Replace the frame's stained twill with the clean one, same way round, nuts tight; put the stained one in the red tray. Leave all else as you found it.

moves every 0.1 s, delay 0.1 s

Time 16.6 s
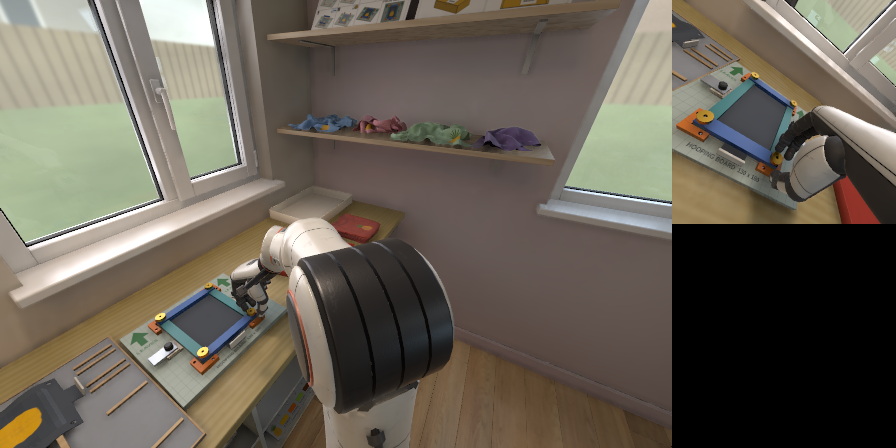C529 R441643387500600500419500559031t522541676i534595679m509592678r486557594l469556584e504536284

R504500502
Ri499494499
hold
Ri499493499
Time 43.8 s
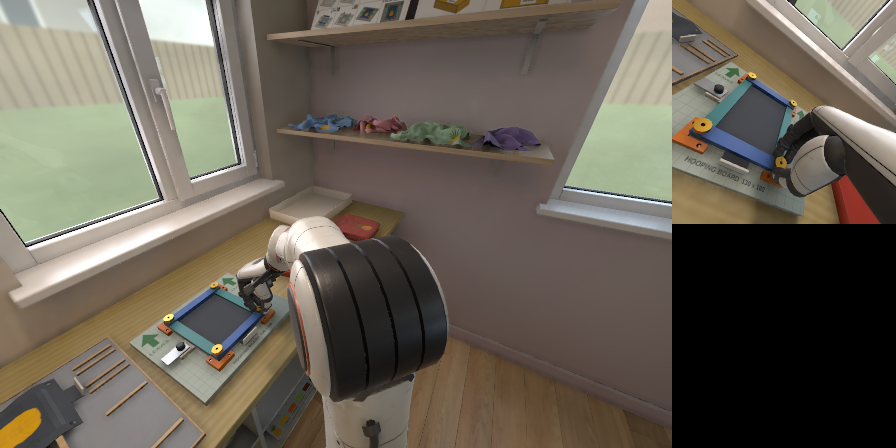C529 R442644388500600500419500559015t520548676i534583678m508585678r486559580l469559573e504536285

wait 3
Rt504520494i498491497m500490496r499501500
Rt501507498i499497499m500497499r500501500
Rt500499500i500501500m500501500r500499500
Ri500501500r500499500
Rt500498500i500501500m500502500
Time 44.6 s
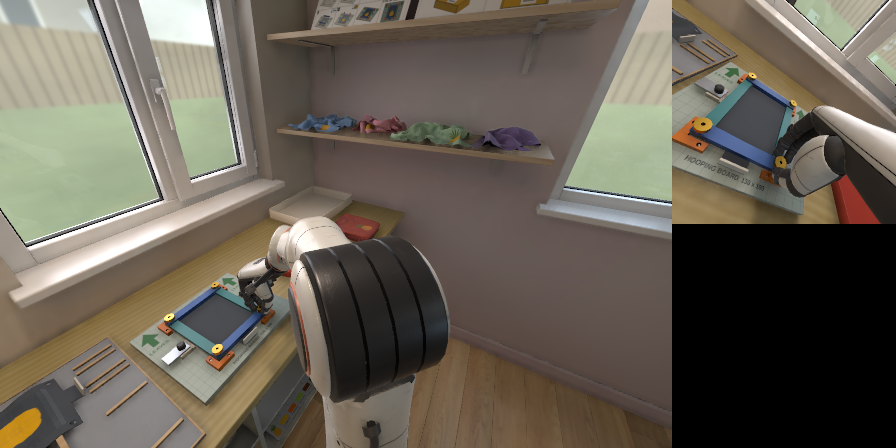C529 R443644388500600500419500559019t520546677i535586678m509586678r486560580l469559572e504536285

Rt500498500i500502500m500502500
Rt500495500i500506500m500506500r500500502l500499502
Ri499507500r500497504l500500504
Rt501497500i499504500m500503500r500498508l500499505
Rr500499506l501497508
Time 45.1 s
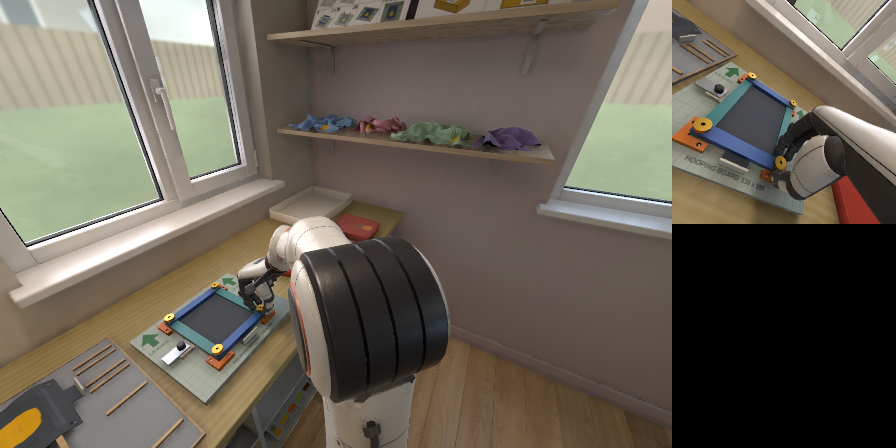C529 R443644388500600500419500559029t520542677i534591678m509592678r486559582l468559574e504536285

Rr500500504
R498498504r500500503l501499503
R496497508r500500503l501500503
R497498513r500500503
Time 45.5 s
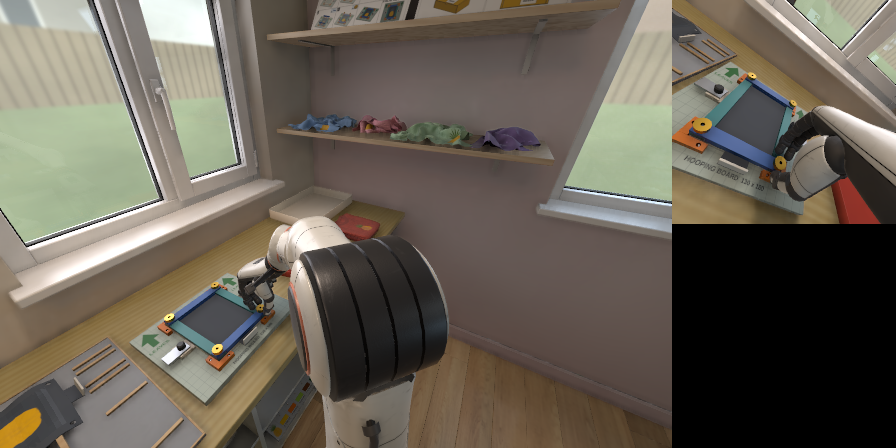C529 R442644390500600500419500559030t521541677i534592678m509592678r486557589l469556582e503536287

R499499516r500500503
R496499517t500503499r500500503
R491499515t500505499
R485499510t500507499
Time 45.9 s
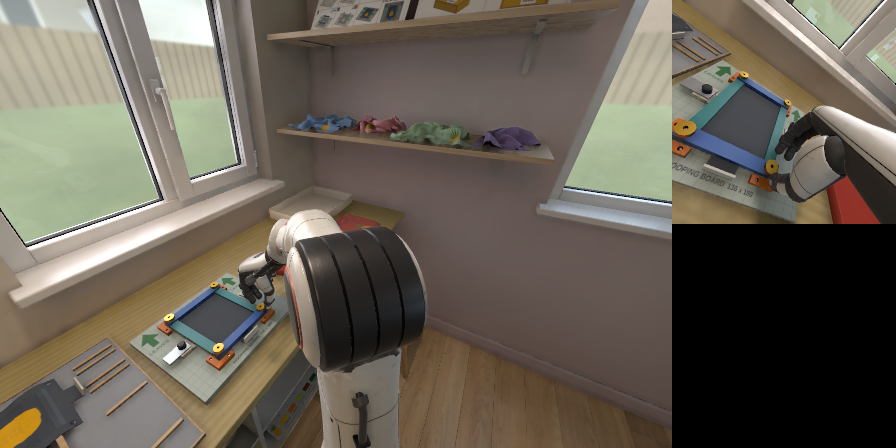C529 R441643396500600500419500559035t520536677i534592678m509592678r486557593l470556584e501537293

R482499503t501507499
R483499495
R486499489t502502500
R491499484t504500500
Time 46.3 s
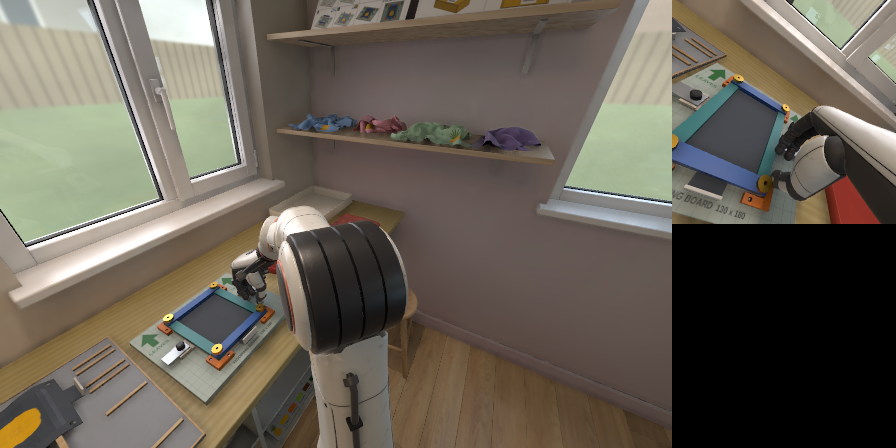C529 R434643397500600500419500558027t518544676i534592678m509592678r486557594l470556584e500538294

R497499481
R505499482t503497501
R510499485t501496501
R515499490t499493502
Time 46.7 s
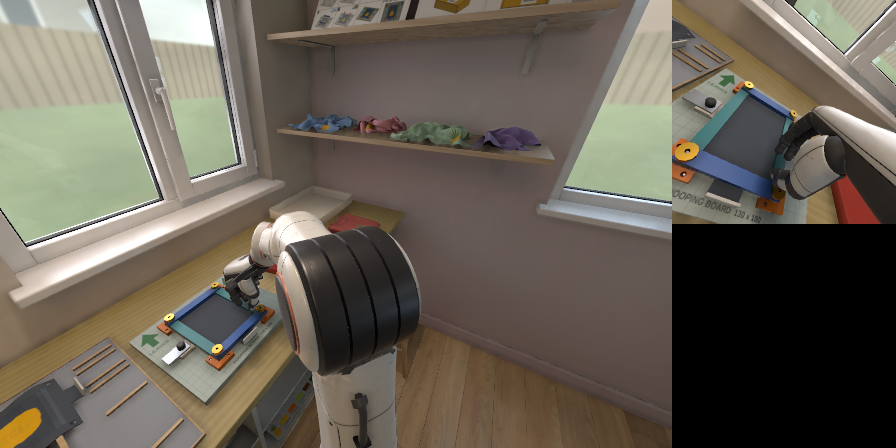C529 R433643391500600500419500559024t523547675i534592678m509592678r486557594l470556584e501537290

R519499496t498493501
R519499504t497494501
R516500510
R510500515t496498500
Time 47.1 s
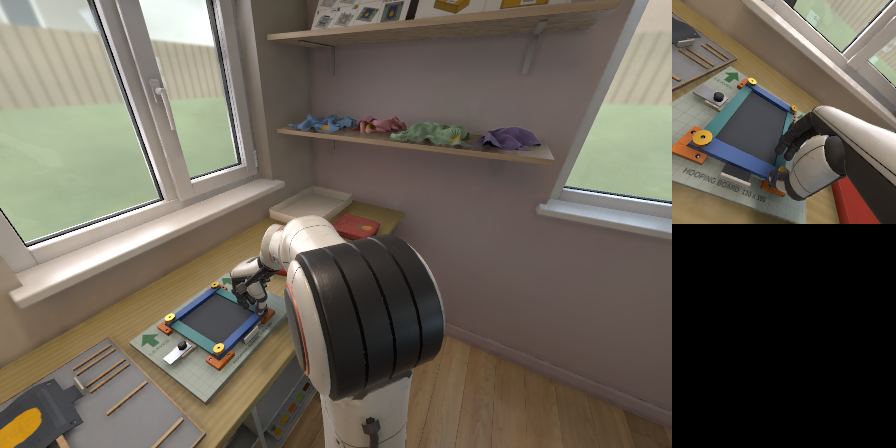C529 R440643389499600500419499559033t524538677i534592678m509592678r486557594l470556584e503536287

R503500518t496501499
R496500517t497503499
R491500514t500504499
R486499509
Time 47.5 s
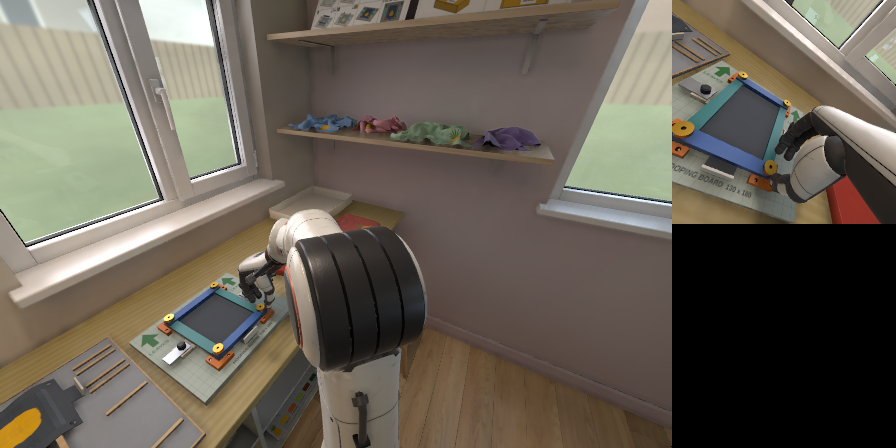C529 R441643395500600500419500559034t519537677i534592678m509592678r486557594l470556584e502537292

R483499503t502504500
R484499495t503503500
R486498489
R491499484
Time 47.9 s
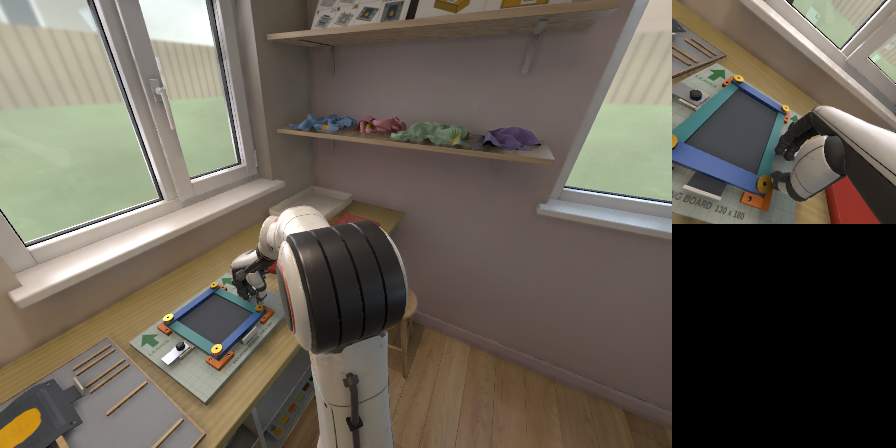C529 R434643397500600500419500559029t518542676i534592678m509592678r486557594l470556584e500538294

R497499482t503500500
R505499482
R510499484t502497501
R515500489t501493502
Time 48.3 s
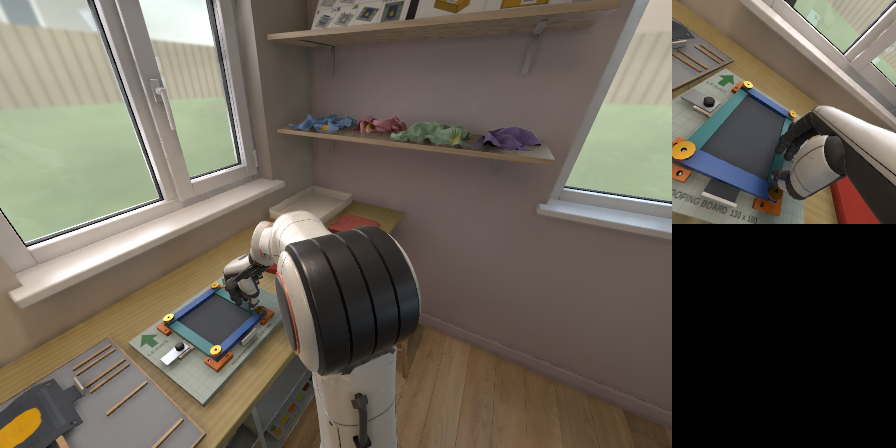C529 R433643390500600501419499559023t522548675i534592678m509592678r486557594l470556584e502536288

R519500495t500491502
R519501503t499490502
R517501510t497490502
R511501515t496491502
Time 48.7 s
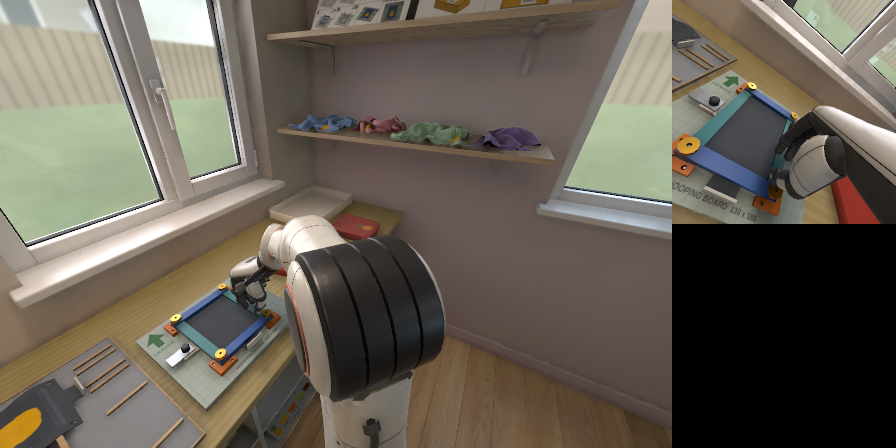C529 R439642389499600501419499559027t525544676i534592678m509592678r486557594l470556584e503536286

R506501514t495492501
R505501499t495494500
R505501484
R504501484t498494501
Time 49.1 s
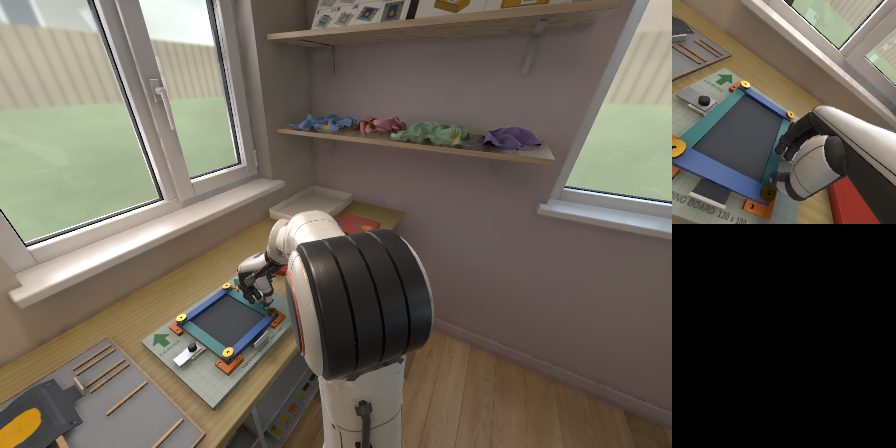C529 R442643391500600500419500559030t520541676i534592678m509592678r486557594l470556584e504536286

hold
Rt501497501
hold
R501498499t501498500
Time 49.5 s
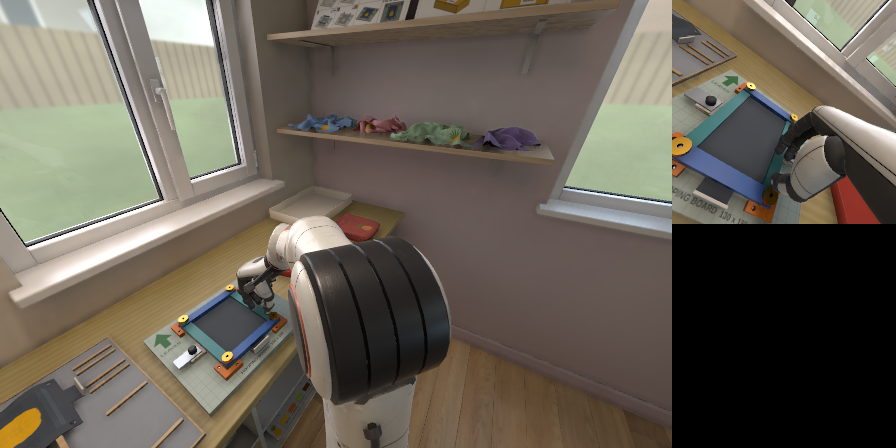C529 R443643388500600500419500559033t519538677i534592678m509592678r486557594l470556584e504536285

R504488497t502499500
R510479494
R523484486t501501500
R532498480t500503500
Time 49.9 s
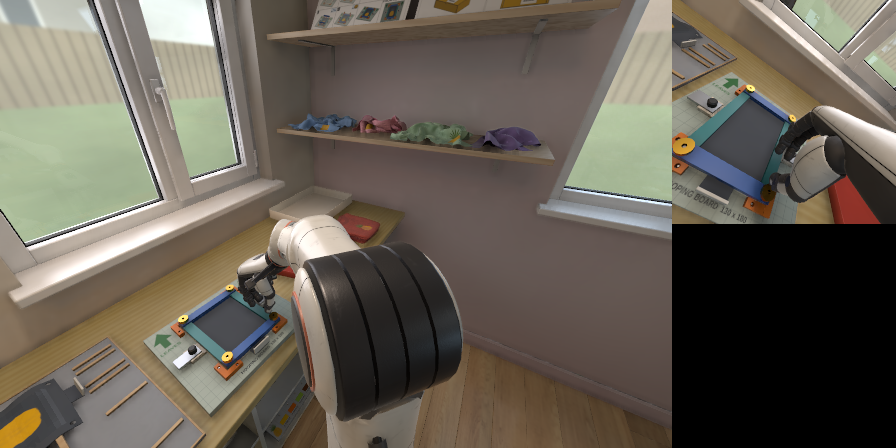C529 R446637386500600501419499559034t521537677i534592678m509592678r486557594l470556584e507535278

R524512485
R511519493
R503515498
hold
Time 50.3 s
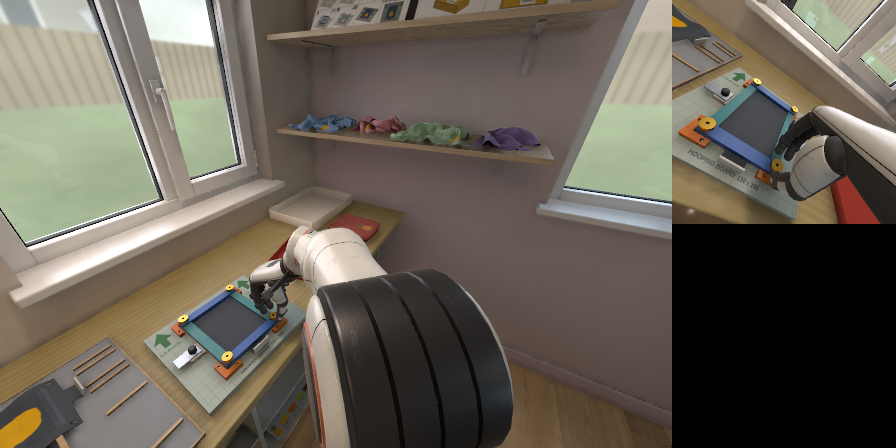C529 R454643381499600500419499559031t521540677i534592678m509592678r486557594l470556584e507535276

hold
hold
R500501500t500504500i500497500m500497500
R499502500t500506500i500491500m500491500
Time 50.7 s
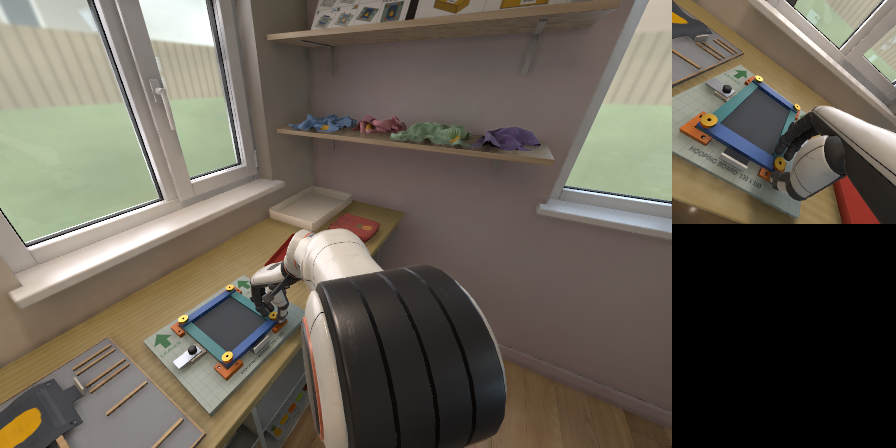C529 R454643381500600500419500559031t521540677i534592678m509592678r486557594l470556584e507535276

Rt500506500i500495500m500495500
Rt500506500i500494500m500494500
Rt501505498i500498499m500498499
Rt501514496i499494498m500493497r500501497l500500497
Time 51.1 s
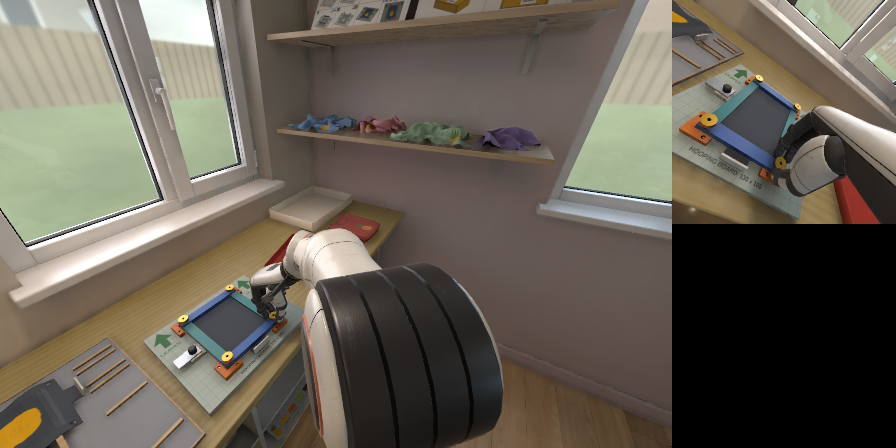C529 R454644381500600500419500559019t521546677i534585678m509586679r486557594l470556584e507535276

Rt502522492i498490496m500490494r500500496l501500496
R500500500t502525491i498489496m499488494r500500496
R496500503t503525491i498488496m499488495r500500496l501501496
R492499506t503525492r500500496
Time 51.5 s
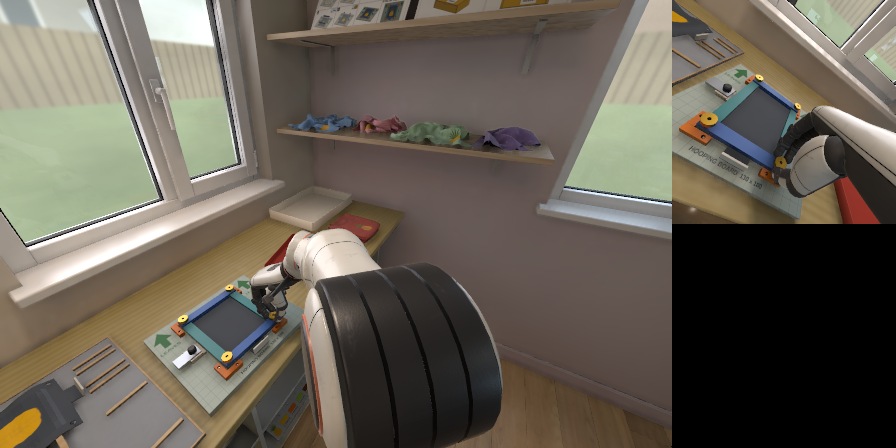C529 R454644381500600500419500559015t521548676i534584678m508585677r486557590l470556580e507535276

R489499507r500500496l501501497
R489499507t503527491i497488496m500488495r500501496l500501497
R489499507r499501496l500501497
R489499508r499501496l500501497
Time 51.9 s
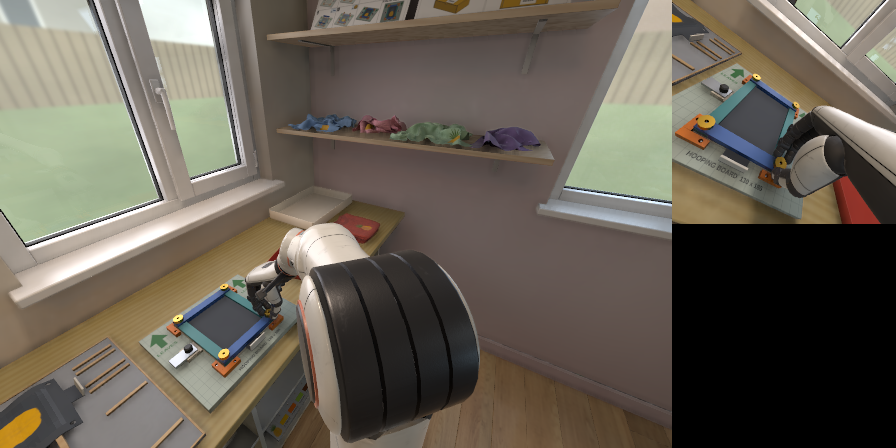C529 R449644385500600500419500559015t521547676i533584678m509584677r486558584l470558576e506535281

R489499508i498488496r499501496l500501497
R489499507
R489500507
R490499506r500502499l500501499
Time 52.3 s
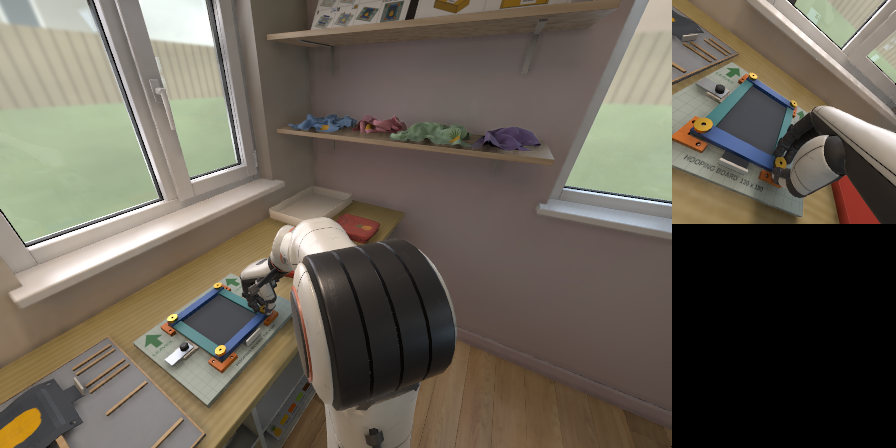C529 R445644388500600500419500559015t521547676i534583678m509584677r486559580l469559573e504536284

R495499503
R501500499
hold
hold
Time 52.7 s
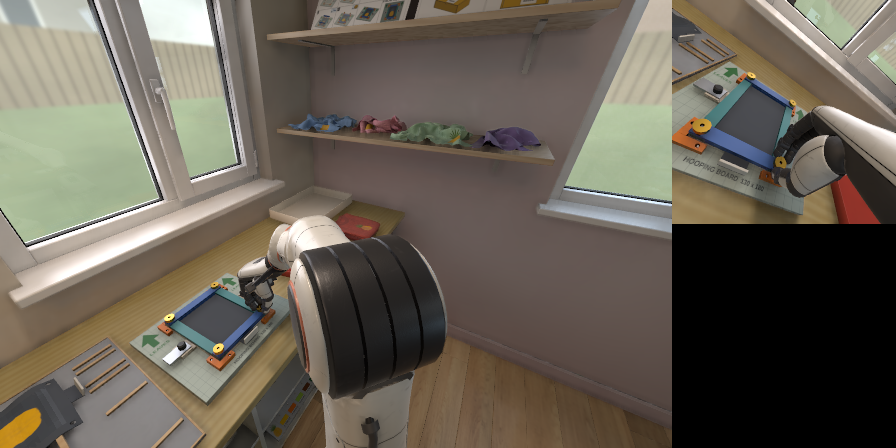C529 R443644389500600500419500559015t521548676i534584678m509584678r486560580l469560572e504536286

hold
hold
hold
R501500499
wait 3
R501499500t502513496i499493498m500494497
R500498500t500499500i500499500m500499500
Ri500501500m500501500
R500499499500501500500t500499500i500502500m500501500
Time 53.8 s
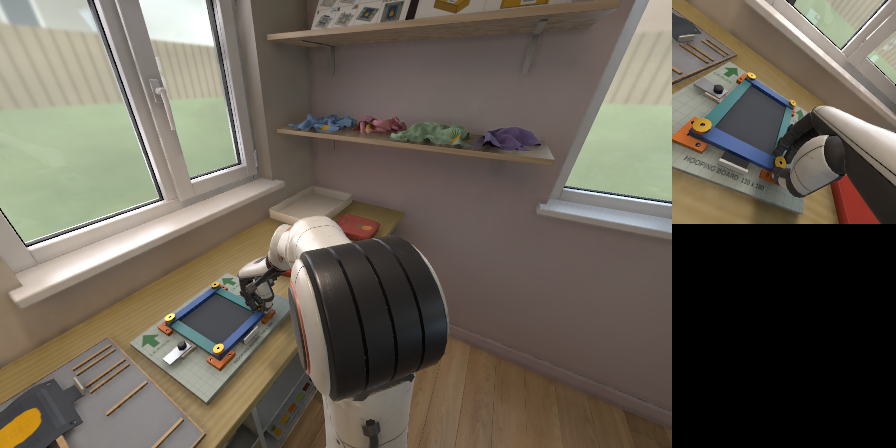C529 R443644389500600500419500559018t521546677i534585678m509585678r486560580l469560572e504536286

R501499499500508500500t500499500i500502500m500502500
R500499500500515500500t500498500i500503500m500503500
R500499499500518500500t500495500i499506500m500506500r500500504l501498504
R500499499500518500500t500496500r500498505l500499505
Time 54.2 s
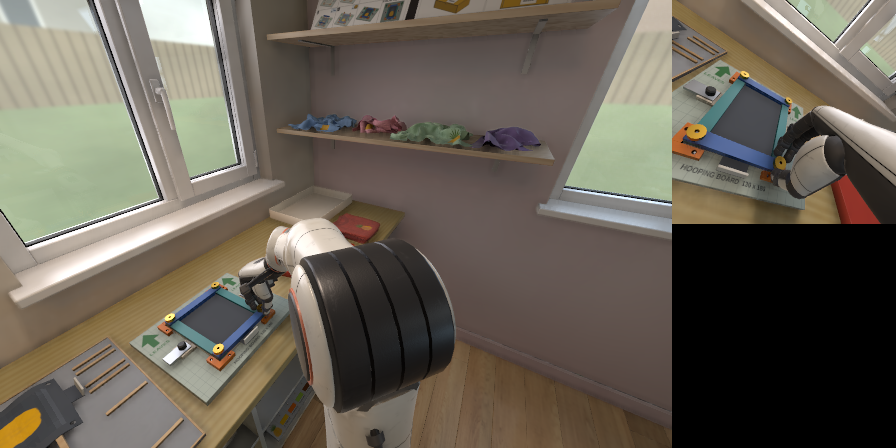C529 R443644389500600500429500570023t521544677i534588678m509588678r486560580l469560572e505536282

R500499499501518499500m500503500r500496506l500498505
R500499500501517499500r500498507l501496505
R500499500500516500500r500499506l501497505
R500499500500516500500r500501505l500501504
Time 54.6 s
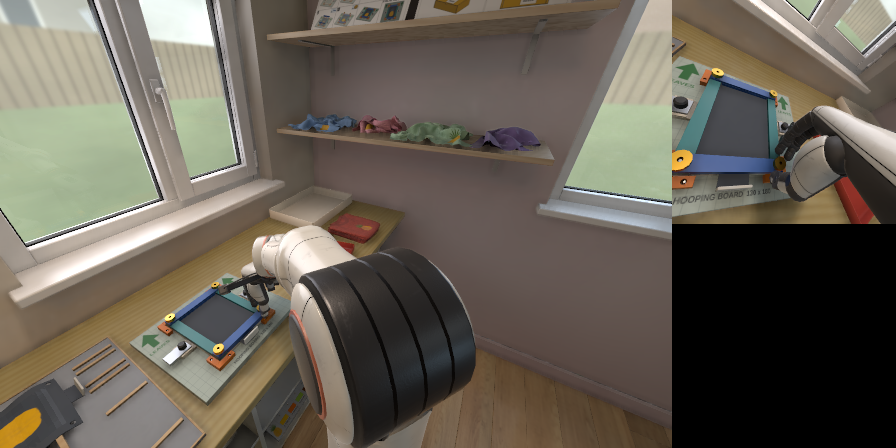C529 R443644389500600500450500587031t521541677i533592678m509592678r486557588l469556579e506535279

R499499499501516499500r500500503l500501504
R500499499501516499500r500500503
R500500500500518500500
R500500500500520500500l501499501
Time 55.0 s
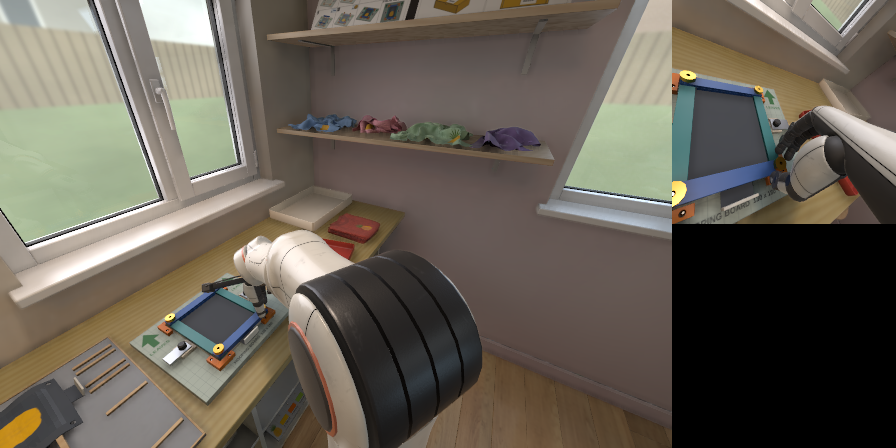C529 R443644389499600500473500596031t521540677i533592678m509592678r486557593l469556584e505535279

R500500500500521499500
R500499500500522499500
R501500500500530499500
R501500500500539499500
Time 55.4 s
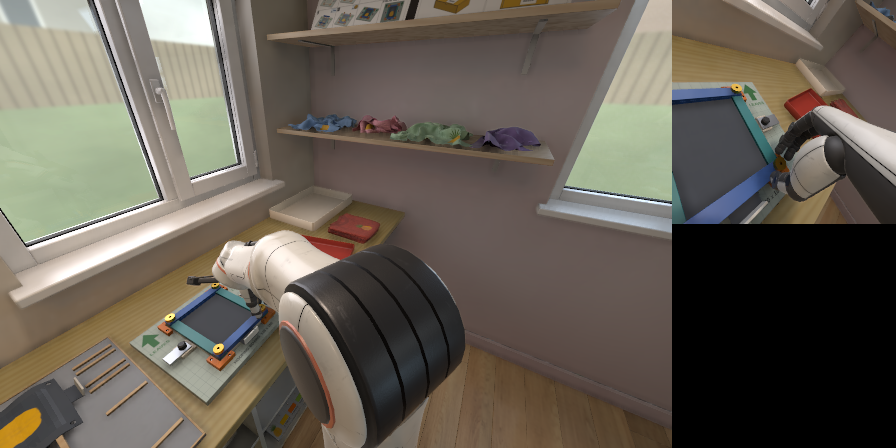C529 R443644389499600500501500600031t521540677i533592678m509592678r486557594l470555585e504535281

R500500500500543499500
R500501499499542499500
R500501499499528499500
R500501499499512499500
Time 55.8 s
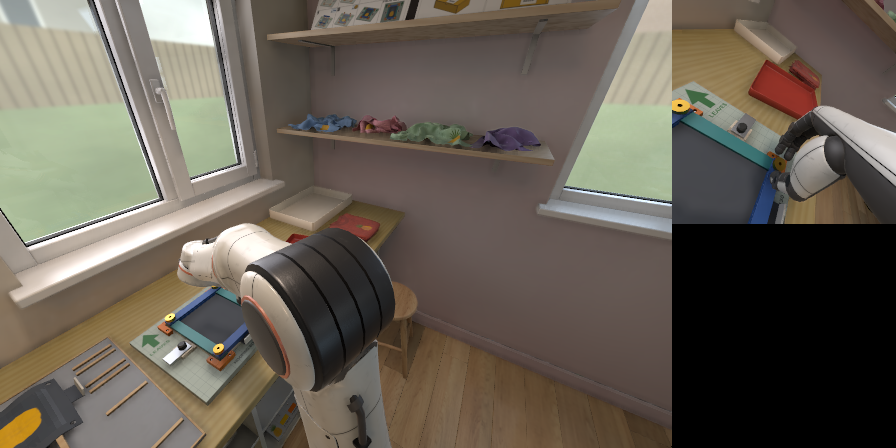C529 R443643389499600501563500578031t521540677i533592678m509592678r486557594l470555585e492538292

hold
hold
Rt500502500i500498500m500498500
R502499499t500505500i500495500m500495500
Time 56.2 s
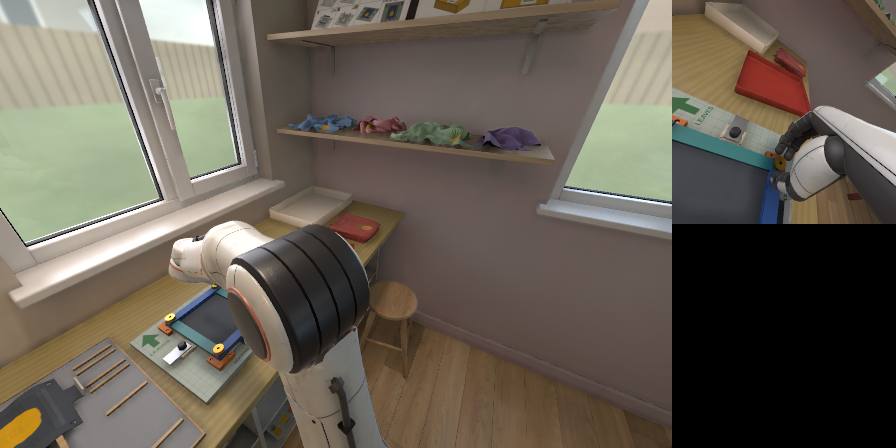C529 R443644389500600501567500574030t521541677i533592678m509592678r486557594l470555585e491538293

Ri500495500m500495500
Rt500505500i500494500m500495500
R501500499t500504500i500494500m500495500
R501500499500496500500t500503499i500498499m500499499
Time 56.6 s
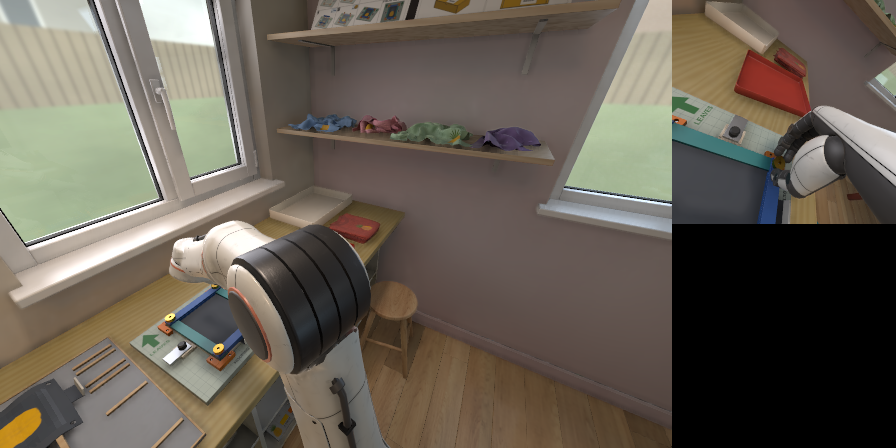C529 R443644389500600500567500574020t521545677i534587679m509586678r486557594l470555585e491538293

R501500499500479500500t501510497i499496498m500497498r500501497l500501497
R501500499500462500500t501516495i499493497m500495497r500500496l501500496
R502499499500458500500i499492497m500494497r500500496l501501496
R501499499500461501500t500515495i498490497m500493497r500500496l501501496
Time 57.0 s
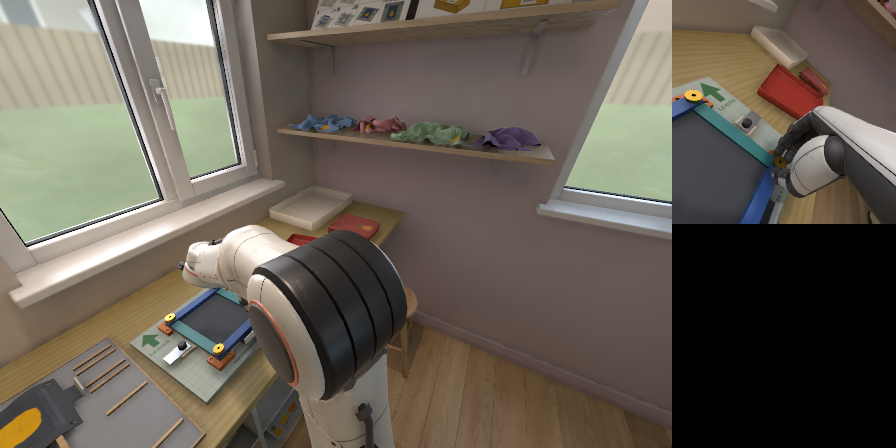C529 R443644388501600500527500596016t522548676i534586678m509585677r486557590l470556581e500536285

R501499499500465501500t500514496r500500496
R501498500501473501500r500501496l501501497
R501498500501480501500r500501496l500501497
R501499500501483501500
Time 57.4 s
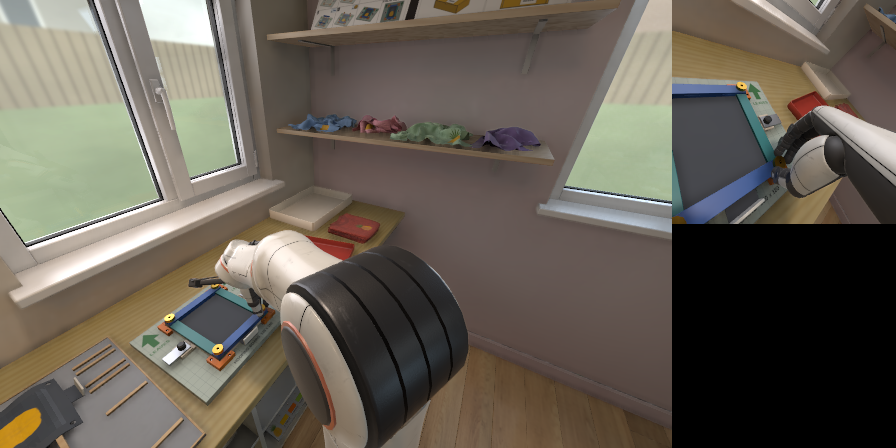C529 R443644388501600500487501599016t522548676i533586678m509584677r486558586l470557577e504535280

R501499500500484501500r499501496l500501497
R501498500500484501500
R501498500500484501500m499494498r499501497l500501497
R501499500500484501500
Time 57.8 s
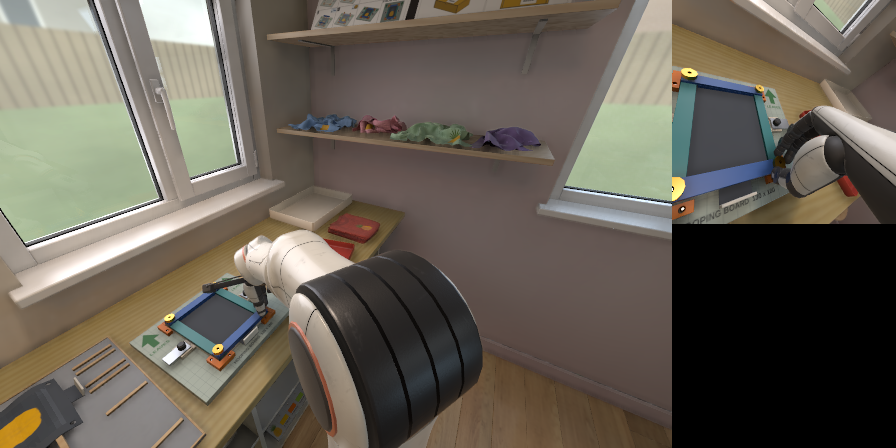C529 R444644388501600500463500593016t522548676i534586678m509584677r486558582l470559574e506535278

R501499500500484501500m500494498r500502498
R501499500500484501500
R501499500500484500500
R501499500500484500500
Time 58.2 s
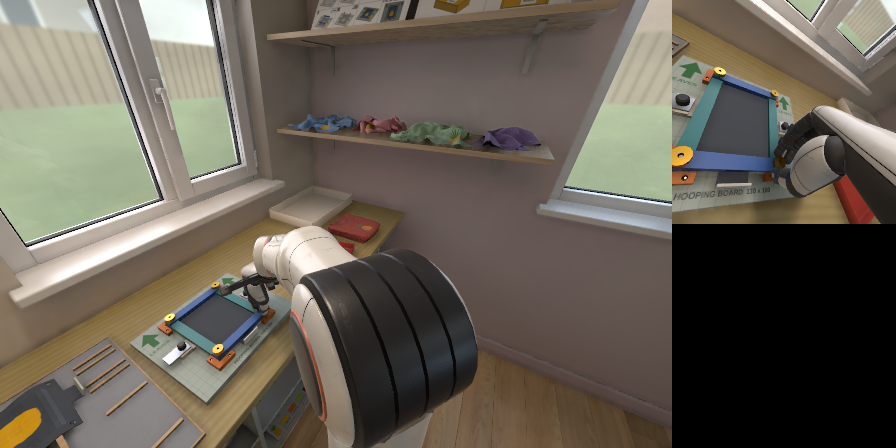C529 R444644388501600500439500579016t522548676i533586678m509584677r486560580l469559572e505535280

R501499500499484501500
R501499500499482501500
R501499500499478501500
R500499499500475501500
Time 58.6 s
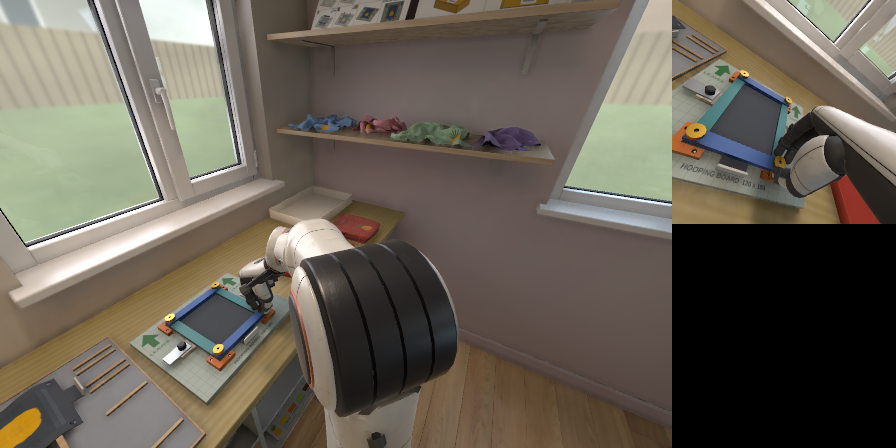C529 R444644388500600500422500562016t522548676i533586678m509584677r486560580l469559572e505536283

R500499499500474500500
R501499499499470500500
R500500500498463500500
R500500500498458500500
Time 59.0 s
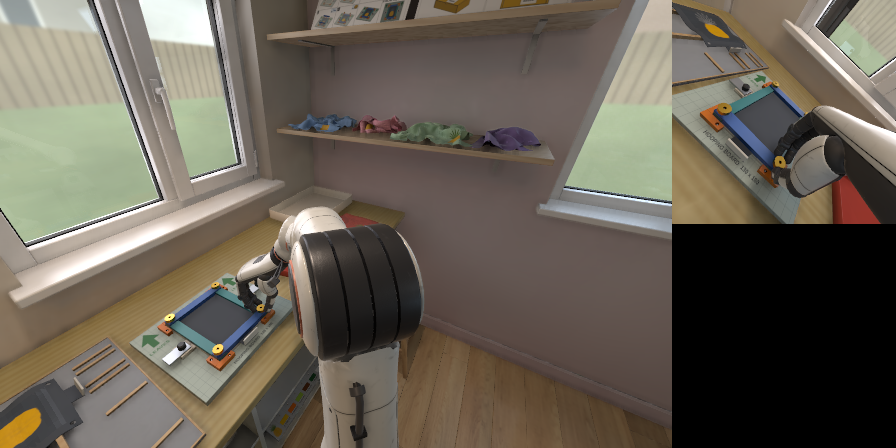C529 R444644388500600501403500523016t521548676i533586678m509584677r486560580l469559572e502537293

R501500499499453500500
R501500499499450500500
R501500499498448499500
R501500499498453499500
